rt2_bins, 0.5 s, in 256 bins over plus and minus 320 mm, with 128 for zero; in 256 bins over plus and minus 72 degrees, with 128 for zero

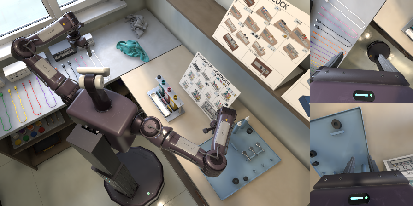R 324 -501 913, 0 0 -100, 66 76 0, 38. L 398 442 1180, 0 0 -100, 0 -100 0, 110. Base. Camera -271 -475 2190, 44 28 -86, 44 -89 -6

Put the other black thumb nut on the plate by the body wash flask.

0 102 77 117 128 128 207 166 128 128 128 128 128 128 0 128 128 128
